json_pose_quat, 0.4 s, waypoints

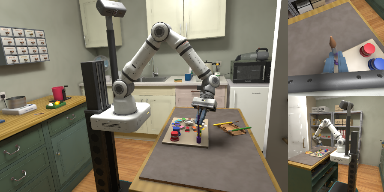R 527 -154 133, -22 -63 -74, -94 34 0, 8. Base. Camera 586 -1019 486, -35 91 -24, 94 34 -7
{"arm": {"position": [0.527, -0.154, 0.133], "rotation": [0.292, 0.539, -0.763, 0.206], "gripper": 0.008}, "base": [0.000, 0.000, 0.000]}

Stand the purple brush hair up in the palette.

{"arm": {"position": [0.527, -0.154, 0.129], "rotation": [0.293, 0.539, -0.763, 0.206], "gripper": 0.006}}
